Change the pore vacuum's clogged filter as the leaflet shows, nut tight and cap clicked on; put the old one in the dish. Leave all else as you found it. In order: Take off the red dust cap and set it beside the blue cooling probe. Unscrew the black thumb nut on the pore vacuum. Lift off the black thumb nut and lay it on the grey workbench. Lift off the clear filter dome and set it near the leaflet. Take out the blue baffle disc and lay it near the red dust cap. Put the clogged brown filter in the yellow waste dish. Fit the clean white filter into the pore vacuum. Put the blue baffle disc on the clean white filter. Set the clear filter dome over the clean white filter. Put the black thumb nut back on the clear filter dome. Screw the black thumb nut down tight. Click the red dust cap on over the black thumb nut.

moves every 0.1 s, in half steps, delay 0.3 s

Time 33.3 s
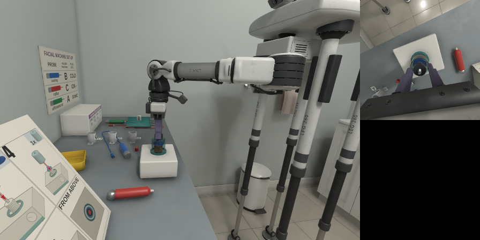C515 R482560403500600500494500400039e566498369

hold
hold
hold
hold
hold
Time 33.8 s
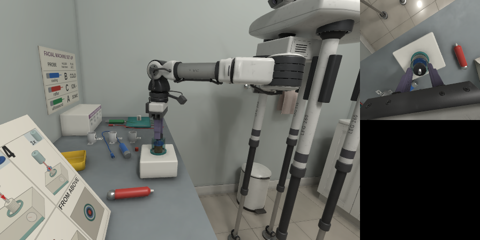C515 R482560403500600500492500400031e566498369

R500500500500492500500
R500500500500450500500
R500500500500408500500e498498501
R500500500499390498500
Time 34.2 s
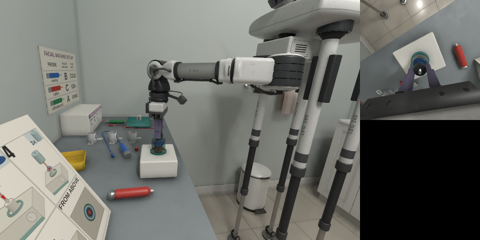C515 R482560403500600500495500400030e566498369

R500500500499386498500
R500500500497384499500
R500500500499384498500
R500500500499384498500
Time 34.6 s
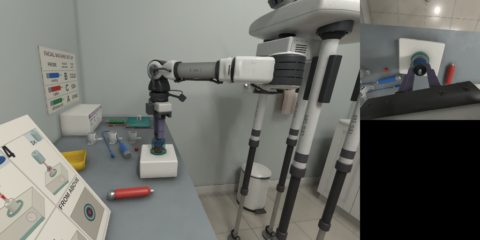C515 R482560403500600501566501424030e566497369

R500500500499386498500
R500500500499386498500e497492502
R500500500499384498500
R500500500501384497500
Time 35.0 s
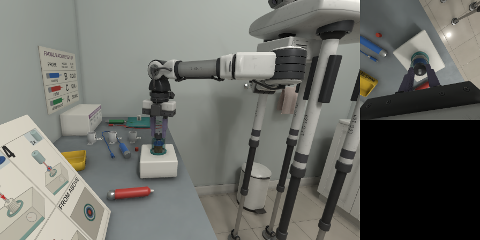C515 R482560403499600500600501502030e567493369

R500500500501386497500
R500500500501386497500
R500500500499384498500
R500500500499384498500
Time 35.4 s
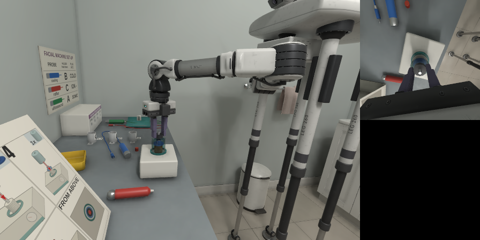C515 R482560403499600500563500578030e566491370

R500500500500384500500
R500500500500384500500
R500500500499386498500
R500500500499386498500e496486505
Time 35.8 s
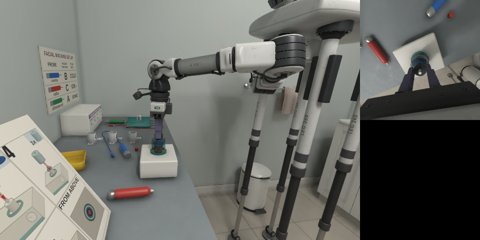C515 R482560403499600500481500598030e566487371

R500500500499384498500
R500500500499384498500
R500500500499384498500
R500500500499386498500
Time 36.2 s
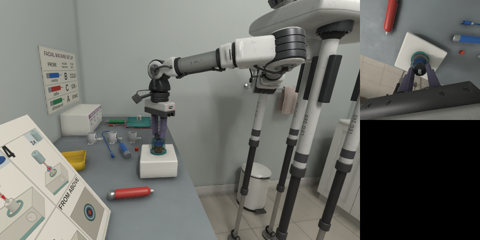C515 R482560403500600500412500548030e566483372

R500502500501394497500
R500502500501432497500
hold
hold
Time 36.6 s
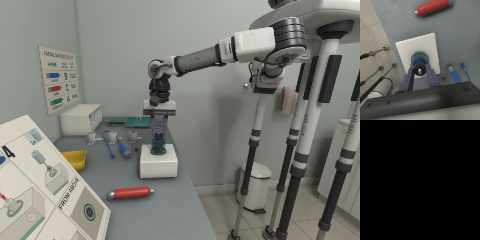C515 R482559403499600500406499467030e565477374

hold
R500502500500500500510
R500502500500500500509
hold
hold
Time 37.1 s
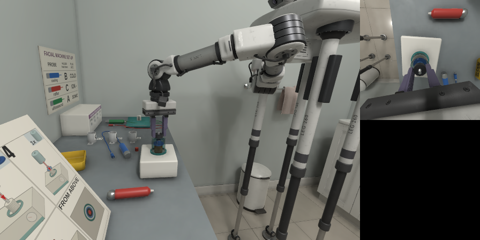C515 R482559403499600500410499457030e565476374

hold
hold
R500498500500526500500
R500498500500572500500
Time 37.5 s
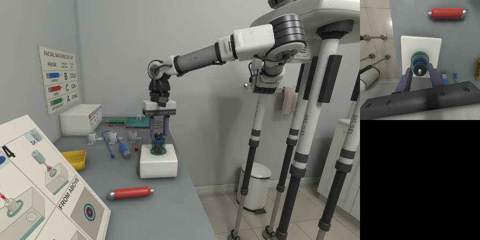C515 R482560403499600500410499457039e565476374

R500500500500604500500
R500500500502614499500
R499500498500616500500
R500500500501616502500
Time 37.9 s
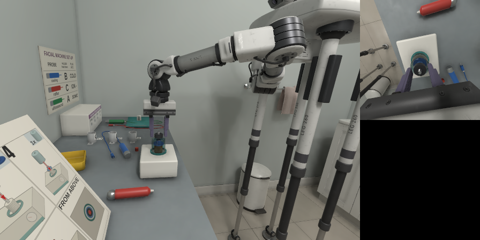C515 R482560403500600500400500502039e565479373

R500500500501614502500
R500502500500614500500
R500500500500616500500
R500500500500616500500
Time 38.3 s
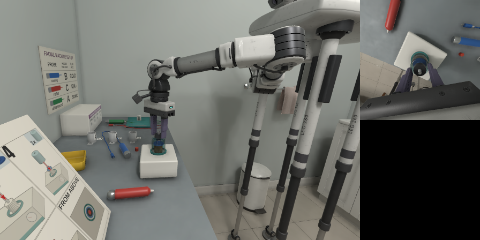C515 R482559403500600500429500570039e566483372

R500500500501614502500
R500500500501614502500
R500500500500616500500
R500500500500616500500
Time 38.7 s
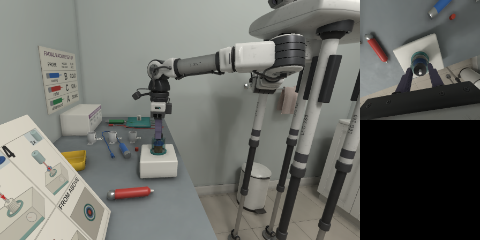C515 R482560403500600500519500598039e566488370

R500500500500614500500
R500500500500614500500
R500500500500616500500
R500500500502616499500
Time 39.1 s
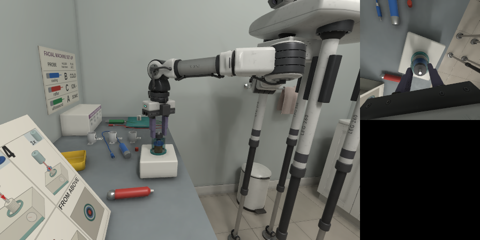C515 R482560403500600500587500549039e566492370

R500500500502614499500
R500500500501614502500
R500500500501616502500
R500500500500616500500
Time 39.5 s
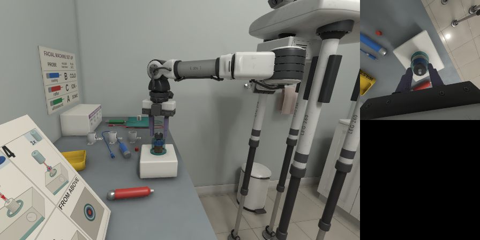C515 R482560403500600500593500464039e566495369

R500500500500614500500
R500500500500614500500
R500500500500590500500
R500500500500544500500
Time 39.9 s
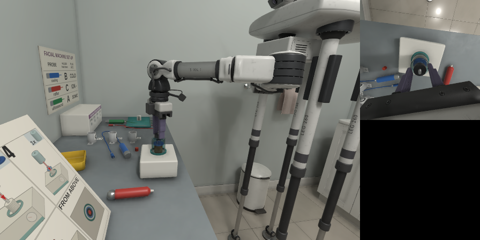C515 R482560403500600500533500405039e566497369

hold
hold
R500502500500498500461
hold
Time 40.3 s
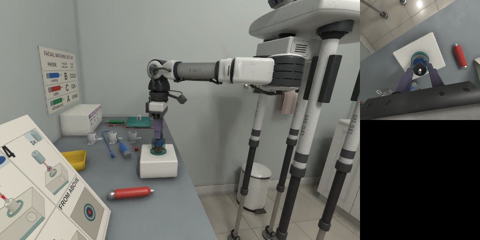C515 R482559403500600500492500400039e566498369

R500500500
hold
hold
hold
R499500498500492500500
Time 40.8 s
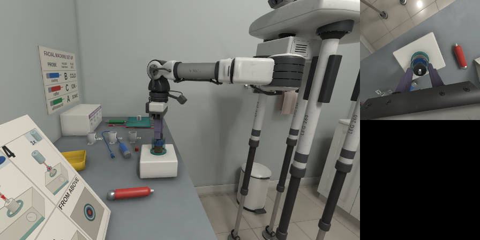C515 R482560403500600500493500400031e566498369

R500500500500452500500
R500500500500408500500
R500500500500388500500e498496501
R500500500499386498500
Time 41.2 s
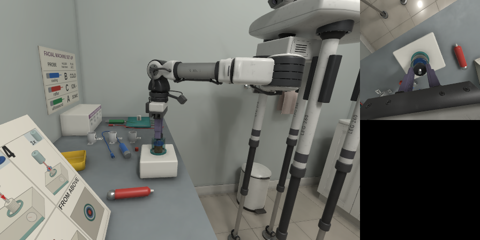C515 R482560403500600500500500400030e566498369

R500500500499386498500
R500500500499384498500
R500500500499384498500
R500500500499386498500
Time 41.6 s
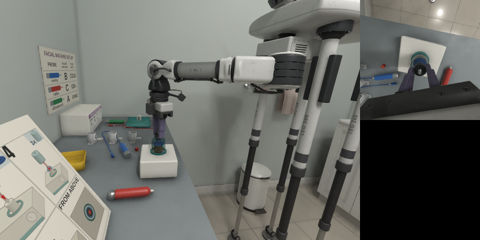C515 R482560403500600501573500432030e566496369

R500500500499386498500
R500500500499384498500
R500500500499384498500e495490503
R500500500501386497500
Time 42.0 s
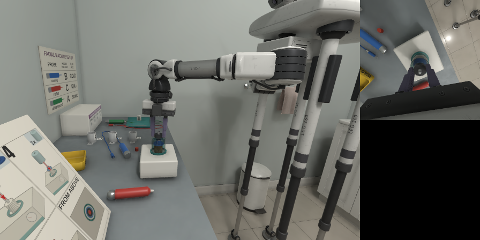C515 R482560403499600500599501512030e567493369

R500500500501386497500
R500500500501384497500
R500500500499384498500
R500500500499384498500
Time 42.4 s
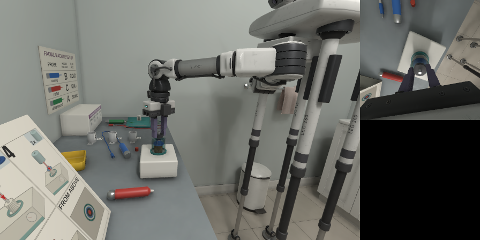C515 R482560403499600500554500584030e566490370

R500500500500384500500
R500500500500386500500
R500500500499386498500
R500500500499384498500e494486506
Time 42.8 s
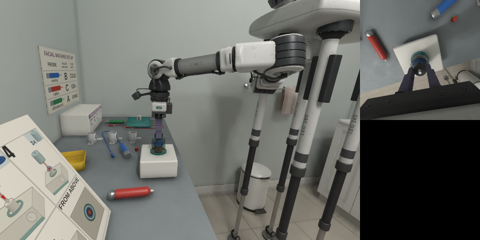C515 R482559403500600500470500595030e566486371

R500500500499384498500
R500500500499384498500
R500500500499386498500
R500500500501394497500
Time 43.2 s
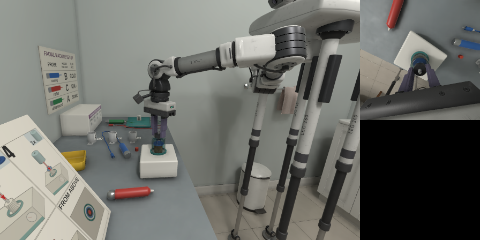C515 R482559403499600500408499538030e566482372

R500500500501432497500
hold
hold
hold
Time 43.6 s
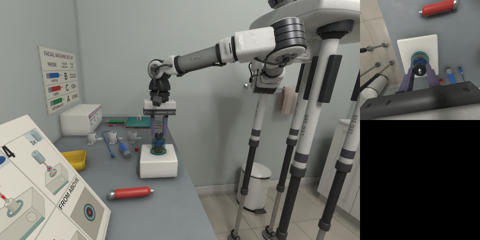C515 R482559403499600500406499467030e565478374

R500500500499500498510
R500500500499500498509
hold
R500500500502500499500
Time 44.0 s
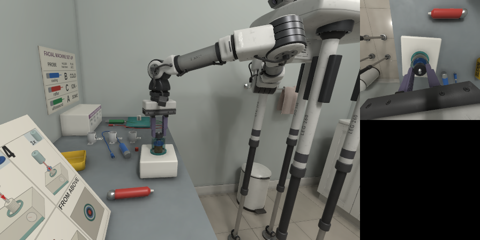C515 R482559403499600500410499457030e565477374

hold
hold
R500500500500526500500
R500500500500572500500
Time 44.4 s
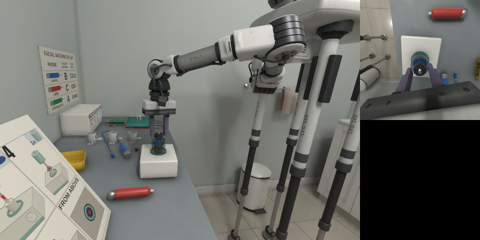C515 R482559403500600500410500457039e565477374

R500500500500604500500
R500500500501614502500
R501500497501616502500
R500500500500616500500
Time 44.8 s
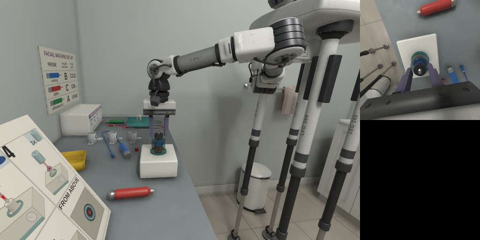C515 R482559403500600500400500502039e565480373

R500502500500614500500
R498500501501614502500
R500500500501616502500
R500500500500616500500
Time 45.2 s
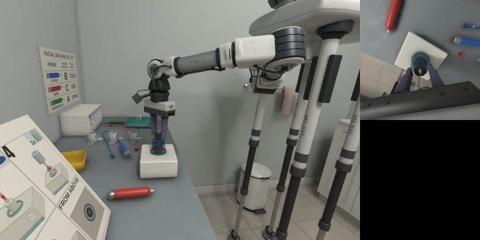C515 R482559403500600500437500578039e566485371

R500500500500614500500
R500500500500614500500
R500500500500616500500
R500500500500616500500
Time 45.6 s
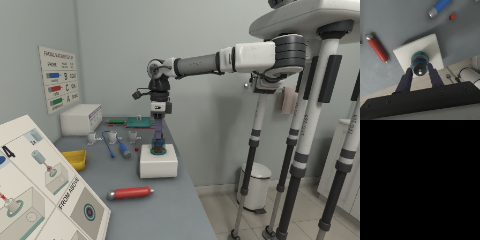C515 R482559403500600500519500598039e566489370

R500500500503614501500
R500500500503614501500
R500500500500616500500
R500500500500616500500
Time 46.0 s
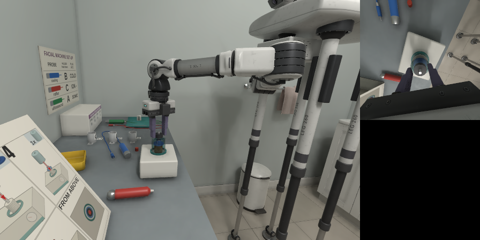C515 R482559403500600500587500549039e566492370

R500500500500614500500
R502500499500614500500
R500500500500616500500
R500500500501616502500
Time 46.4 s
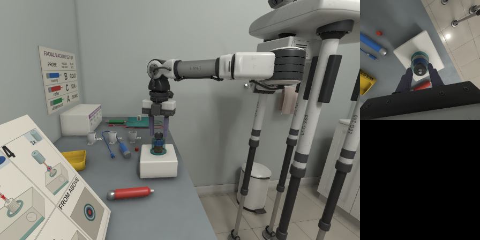C515 R482559403500600500593500464039e566495369

R500500500501614502500
R500500500500614500500
R500500500500590500500
R500502500500544500500
